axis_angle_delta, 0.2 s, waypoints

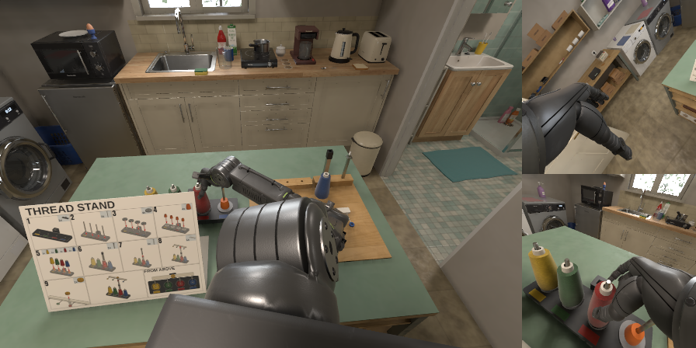R 374 -625 127, 46 19 -87, 39 -92 1, 34, tips 12 7 104, 12 71 106, 5 36 57, -8 34 51, -18 35 45. L 447 158 581, 0 0 -100, -100 0 0, 81, tips 13 10 103, 18 -89 104, 3 -90 105, -11 -90 102, -24 -88 86. Base. Head -80 42. Camera 66 -84 727, 13 -73 -67, -98 -17 0

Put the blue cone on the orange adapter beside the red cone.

right position: 0.0 0.0 0.0; gripper: 3.6; thumb: 0.0 -0.1 0.0; index: 0.0 0.1 0.0; middle: 0.0 0.0 0.4; ring: 0.0 0.0 0.2; little: 0.1 -0.2 0.4
left position: 0.0 0.0 0.0; rotation: -0.48 -0.88 -0.01 0.1
base: 0.0 0.0 0.0
